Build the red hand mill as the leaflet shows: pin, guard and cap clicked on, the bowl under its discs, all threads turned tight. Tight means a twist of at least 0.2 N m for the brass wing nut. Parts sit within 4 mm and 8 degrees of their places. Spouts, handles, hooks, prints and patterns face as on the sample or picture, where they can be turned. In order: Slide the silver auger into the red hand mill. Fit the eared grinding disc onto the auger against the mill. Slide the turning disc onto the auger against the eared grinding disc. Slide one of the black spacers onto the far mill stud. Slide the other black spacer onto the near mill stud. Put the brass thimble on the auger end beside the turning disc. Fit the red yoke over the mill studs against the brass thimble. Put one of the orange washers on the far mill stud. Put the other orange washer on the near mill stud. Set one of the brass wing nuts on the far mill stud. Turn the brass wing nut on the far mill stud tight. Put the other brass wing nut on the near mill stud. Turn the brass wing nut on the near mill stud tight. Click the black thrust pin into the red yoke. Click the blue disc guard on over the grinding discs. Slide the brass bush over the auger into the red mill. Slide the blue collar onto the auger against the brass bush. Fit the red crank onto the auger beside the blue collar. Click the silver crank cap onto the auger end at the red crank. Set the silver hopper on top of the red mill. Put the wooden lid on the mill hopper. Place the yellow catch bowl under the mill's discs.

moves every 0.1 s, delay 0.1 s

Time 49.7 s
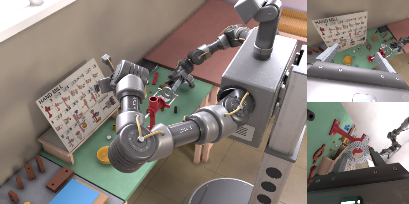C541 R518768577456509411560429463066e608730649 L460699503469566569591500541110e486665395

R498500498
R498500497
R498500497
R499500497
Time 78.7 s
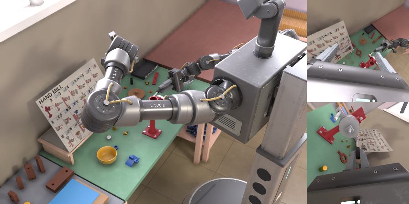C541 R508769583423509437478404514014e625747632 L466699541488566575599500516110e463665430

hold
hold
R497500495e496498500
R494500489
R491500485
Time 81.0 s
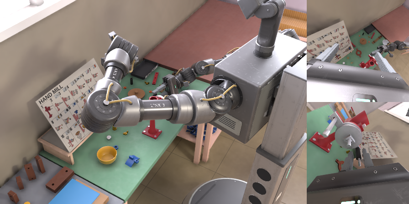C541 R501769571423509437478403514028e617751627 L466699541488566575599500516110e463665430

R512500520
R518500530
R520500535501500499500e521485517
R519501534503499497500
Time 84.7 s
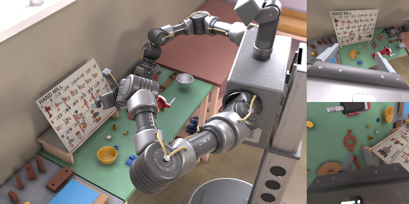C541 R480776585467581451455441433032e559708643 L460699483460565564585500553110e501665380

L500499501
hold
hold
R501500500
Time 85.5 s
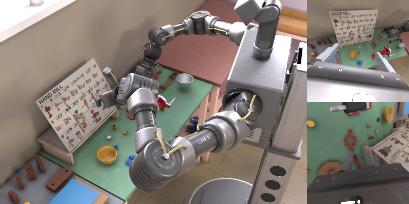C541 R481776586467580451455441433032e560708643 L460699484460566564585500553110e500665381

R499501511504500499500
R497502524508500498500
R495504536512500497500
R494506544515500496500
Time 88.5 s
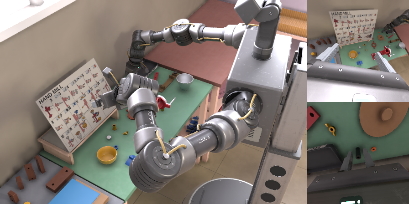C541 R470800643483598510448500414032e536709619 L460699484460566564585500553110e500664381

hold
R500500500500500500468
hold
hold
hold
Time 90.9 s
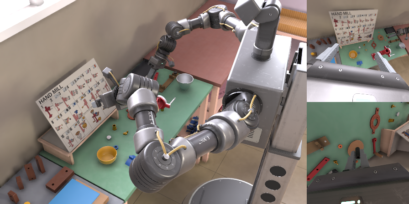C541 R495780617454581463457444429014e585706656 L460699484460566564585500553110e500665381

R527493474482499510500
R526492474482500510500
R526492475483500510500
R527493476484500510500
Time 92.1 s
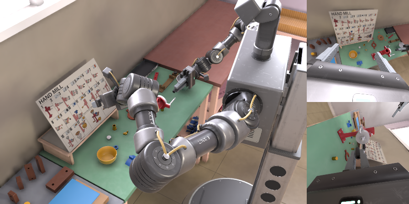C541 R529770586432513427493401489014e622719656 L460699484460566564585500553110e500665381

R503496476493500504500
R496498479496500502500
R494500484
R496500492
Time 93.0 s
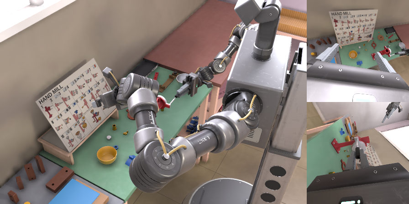C541 R530769574432500427500400500014e620727653 L460699484460566564585500553110e500665381

R498500497
R498501496
R498500496
R498500496
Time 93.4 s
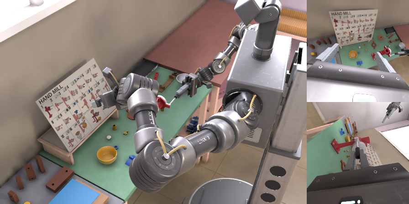C541 R529769573432500427500400500014e620728652 L460699484460566564585500553110e500665381

R497500496
R497500496
R498500497
R499500498
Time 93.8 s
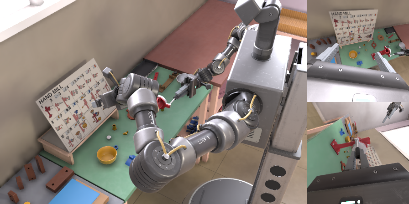C541 R528769571432500427500400500014e619729652 L460699484460566564585500553110e500665381

hold
hold
hold
R497500494
R493500488
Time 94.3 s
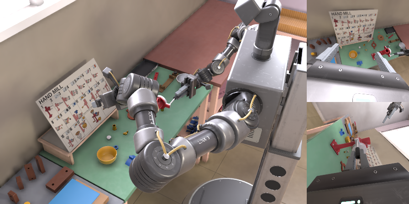C541 R528769571432500427500400500014e618730652 L460699484460566564585500553110e500665381

R491499485
R491499485
R491500485
R491500484
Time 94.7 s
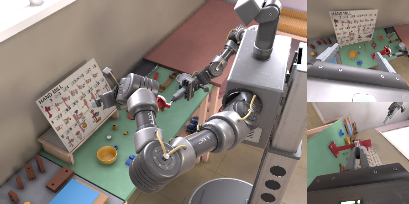C541 R525769565432500427500400500014e615733650 L460699484460566564585500553110e500665381

R491500486
R493500489
R496500494
hold
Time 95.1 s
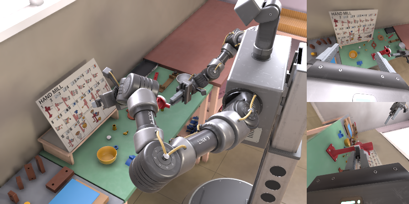C541 R521769559432500427500400500014e610737648 L460699484460566564585500553110e500665381

hold
hold
R499500499500499500514
hold
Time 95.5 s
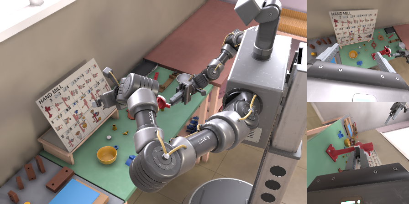C541 R521769559432500427500400500014e610738648 L461699484460566564585500553110e500665381

hold
hold
hold
hold
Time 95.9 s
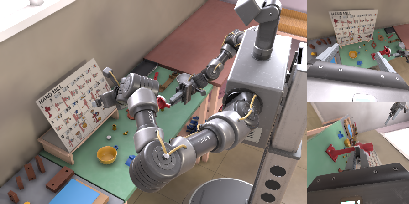C541 R521769559432500426500400500015e610738648 L461699484460566564585500553110e500665381

hold
hold
hold
hold
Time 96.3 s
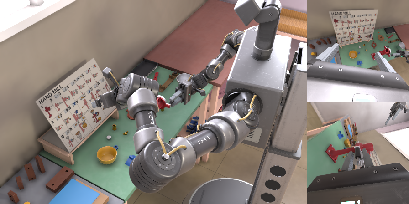C541 R520769559433500426500400500028e610738648 L460699484460566564585500553110e500665381

hold
R506500509500500500506e505492505
R512500520e512485509
R517500528e519481511
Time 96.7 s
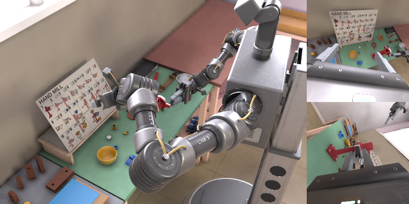C541 R522769562433500426499400500028e610737648 L460699484460566564585500553110e500665381

R519500530501500500500e521480510
R516501527503499500500
R511502521505498500500
R505503513508497500500
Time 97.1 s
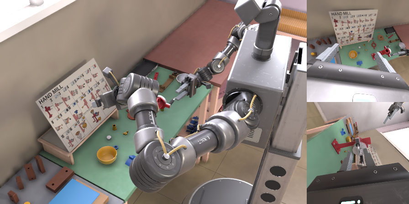C541 R529769573433503426499400497034e618728653 L461699484460566564585500553110e500665381

R501505506511497500500
R499507503514496499500
R499508503517495499500
R498508503518494499500
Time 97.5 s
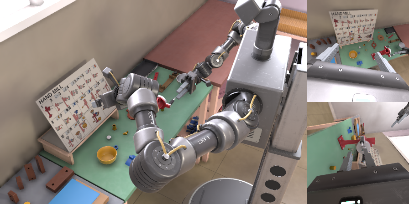C541 R530772576437517424499402479034e619722655 L460699484460566564585500553110e500665381

R498508503517494498500
R498507504518494498500
R498508505518495498500
R498508505518495499500
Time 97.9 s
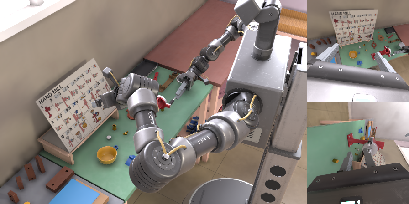C541 R529776578445540427500413452034e615716657 L460699484460566564585500553110e500665381

R498508504517494499500
R498508505518494498500
R498507505518494498500
R498507505518495499500e481492501
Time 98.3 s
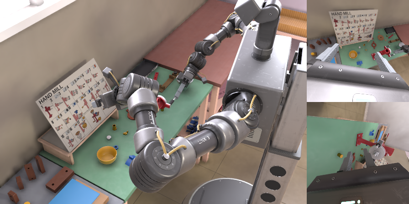C541 R528779580451557434503426433034e611714658 L460699484460566564585500553110e500665381

R498507505517495499500
R498507506517494498500
R498507506518494498500
R498507506518495499500
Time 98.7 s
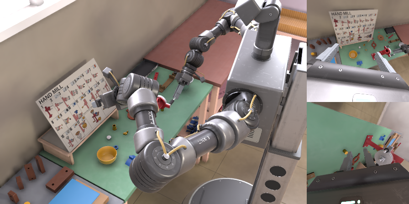C541 R527782583457573447508445417034e603712658 L460699484460566564585500553110e500665381

R498507506518495499500
R498507507518494498500
R497506507517494498500
R497506506517495498500
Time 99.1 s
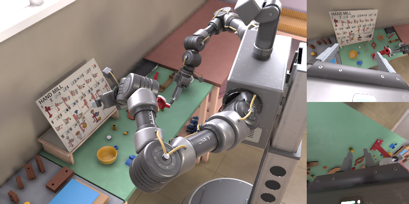C541 R526785585462586465515468406034e593711657 L460699484460566564585500553110e500665381

R498506506517495498500
R498505506516495499500
R496505505514496499500
R493510503510497499500
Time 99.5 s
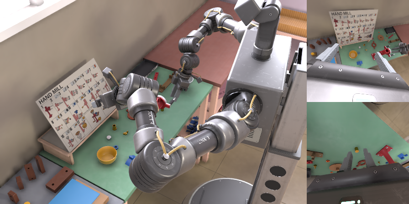C541 R525787588466593484522491403034e579709653 L460699484460566564585500553110e500665381

R490514501507498499500
R490514499504499500500
R491512498e491504494
R495507499501500500500e494501497
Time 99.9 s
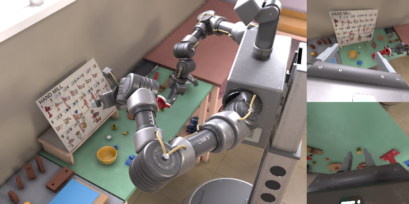C541 R521792588467594491524500403034e571712648 L460699484460566564585500553110e500665381

hold
hold
hold
hold
R494507498
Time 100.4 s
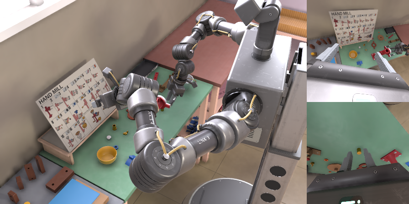C541 R520793588467594492524500403034e569712648 L460699484460566564585500553110e500665381

R488514497
R486518496
R486517496
R489514497
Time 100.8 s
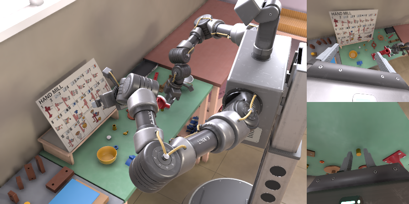C541 R515799587467594492524500403034e567715645 L460699484460566564585500553110e500665381

R491511498
R495506499
hold
hold
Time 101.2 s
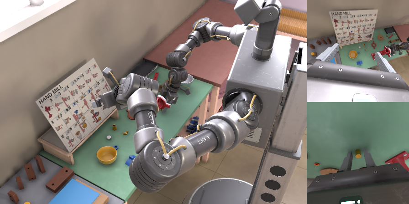C541 R512803586467594492524500403034e565719643 L460699484460566564585500553110e500665381

R501500500500500500473
hold
hold
hold
hold
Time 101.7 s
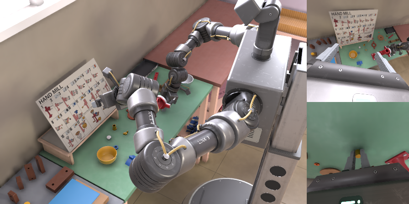C541 R512803586467594492524500403016e565719643 L460699484460566564585500553110e500665381

hold
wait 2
R507491502
R514481503499500500500
R518475504497501501500
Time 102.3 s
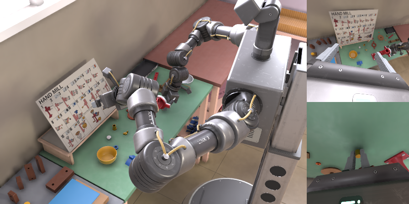C541 R514801587467594492524500403016e566718644 L460699484460566564585500553110e500665381

R519475503496502501500
R513479501493503501500
R507485499490504501500
R503491496486505501500
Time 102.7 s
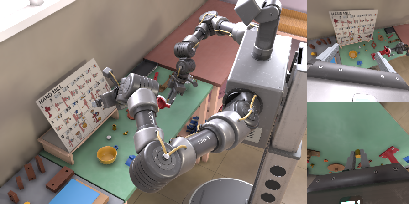C541 R521791588465593486521493402016e573713650 L461699484460565564585500553110e500665381

R501492495483506502500
R500492495482506503500
R499492495482507504500e532501509
R499492495482507503500
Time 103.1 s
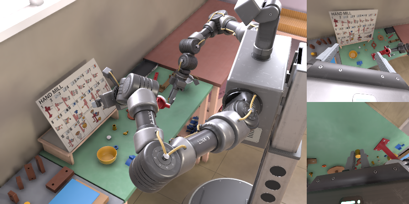C541 R521788585460586467513470406016e586713654 L460699484460566564585500553110e500665381

R499492495482507503500
R499491495482507503500
R499491496482507503500
R499491496482507503500
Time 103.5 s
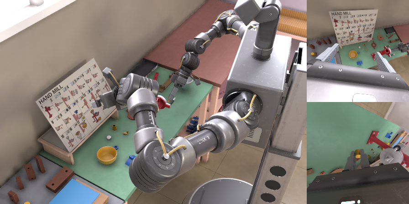C541 R521784583452573451505446416016e598715657 L460699484460566564585500553110e500665381

R499491495482507503500
R499490496483507503500
R499490496483507503500
R499491496482507503500
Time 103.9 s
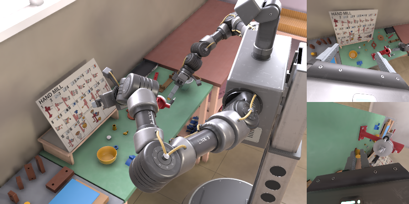C541 R520780581443554438499424434016e608718657 L460699484460566564585500553110e500665381

R499491496482507503500
R499490497482507503500
R499490498482507503500
R499491498482507503500
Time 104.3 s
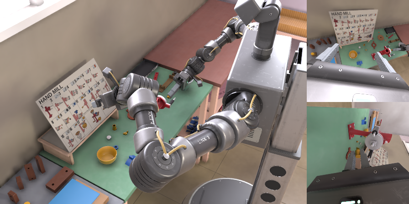C541 R519776580435537433497411454016e612720656 L460699484460566564585500553110e500665381

R499490497482507503500
R499490497482507503500
R500491498483506503500
R499492498484506503500e502513494
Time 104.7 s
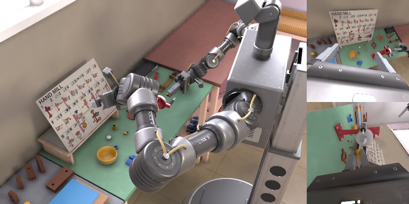C541 R519771579427514433498402482016e617727653 L460699484460566564585500553110e500665381

R498492496486506503500
R494494491490504502500
R491496485493503501500
R490498484496502500500
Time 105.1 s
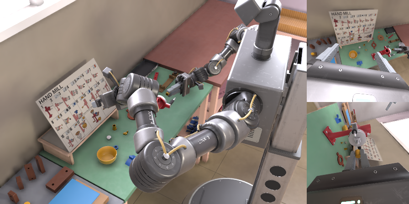C541 R517769576423502437500400497016e616732651 L461699484460566564585500553110e500665381

R492499485
R495499491
hold
hold
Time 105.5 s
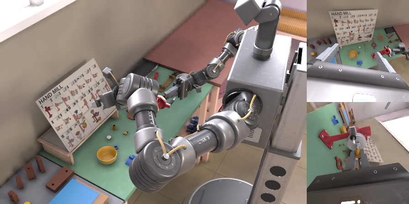C541 R514769571422500438500400500016e613737648 L460699484460566564585500553110e500665381

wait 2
R500501499
R499501498
R498501496
R498500495
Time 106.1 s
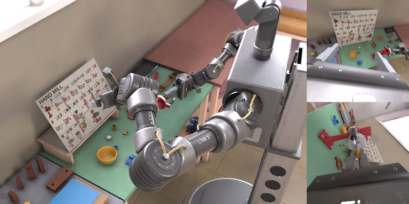C541 R514769570422500438500400500016e612737648 L460699484460566564585500553110e500665381

R498500495
R497500496
R497500496
R497500495
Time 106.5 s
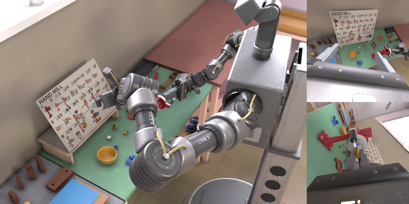C541 R513769568422500438500400500016e611739647 L460699484460566564585500553110e500665381

R497500495
R497500495
R498500496
R498500496
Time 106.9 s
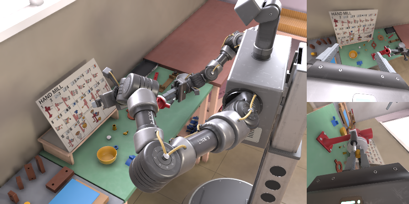C541 R512769567422500438500400500016e610740646 L460699484460566564585500553110e500665381

R498500496
hold
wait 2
R500500499500499500514
hold
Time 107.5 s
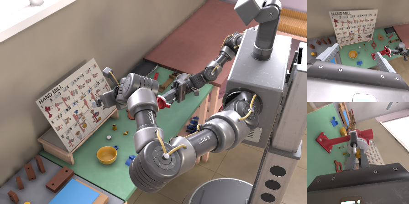C541 R511769566422500438500400500016e609740646 L460699484460566564585500553110e500665381

hold
hold
hold
hold
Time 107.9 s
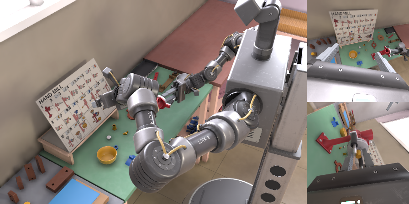C541 R511769565422500437500400500030e609740646 L460699484460566564585500553110e500665381

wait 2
R506500510500500500506
R511500520
R514500525501499501500
R513501526503497501500
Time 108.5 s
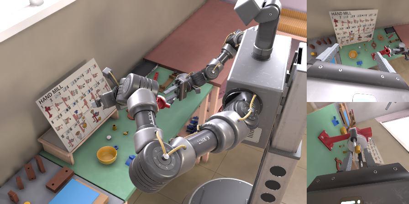C541 R514769571422500437500400500036e612738647 L460699484460566564585500553110e500665381

R508502521505495501500
R502502516508492501500
R499503513511490502500
R498504514513488502500
